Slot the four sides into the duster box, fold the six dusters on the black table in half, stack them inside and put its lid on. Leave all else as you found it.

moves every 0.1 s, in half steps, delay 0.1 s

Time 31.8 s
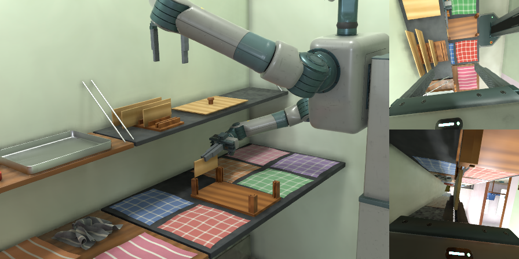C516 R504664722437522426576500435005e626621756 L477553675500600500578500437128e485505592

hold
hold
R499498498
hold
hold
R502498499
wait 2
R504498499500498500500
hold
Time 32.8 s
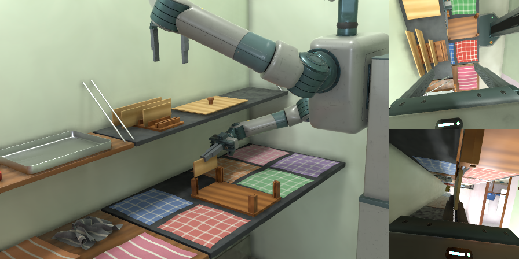C516 R504664722437522425576500436005e626621756 L477553675500600500578500437128e485506593

R504498501
R504500501
hold
hold
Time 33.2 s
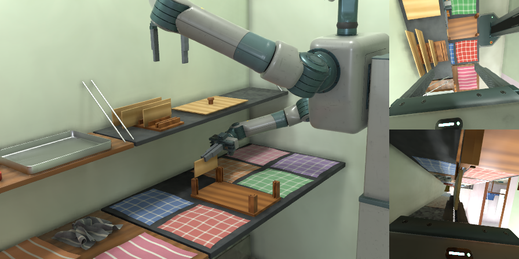C516 R504664722438522425577500436005e625621756 L477553675500600500578500437128e485506593

hold
hold
R503498497
hold
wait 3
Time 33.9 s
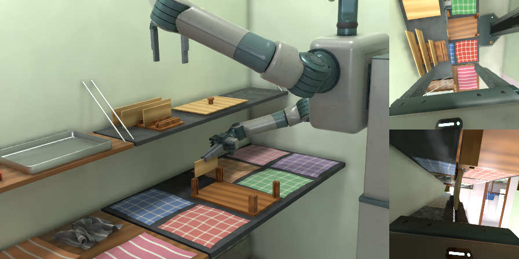C516 R504664722438522425577500436005e626621756 L477553675500600500578500437128e485505593

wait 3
R502500499
R502504499
R501506498
R503506497
R501504498
R502506499
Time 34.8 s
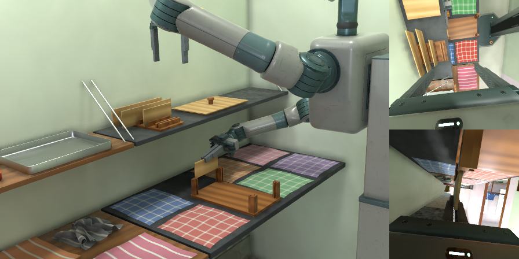C516 R504665722438522425577500436005e625621755 L477553675500600500578500437128e485505593

R502508499
R502498499
hold
hold
